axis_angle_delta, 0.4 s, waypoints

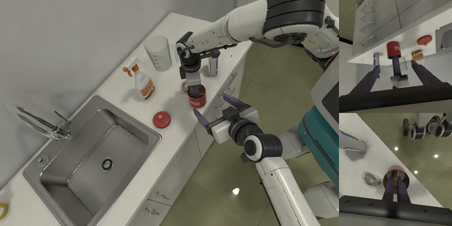R 410 -374 895, 0 0 -100, 22 98 0, 10. L 390 -244 988, 15 -85 -50, 98 17 0, 105. Camera 501 81 1554, 5 -52 -85, -95 25 -21

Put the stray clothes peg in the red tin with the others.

right position: 0.0 0.0 -3.4; rotation: -0.15 -0.99 -0.02 0.2; gripper: 2.5
left position: 0.1 -0.1 0.0; rotation: -0.07 0.78 0.62 0.5
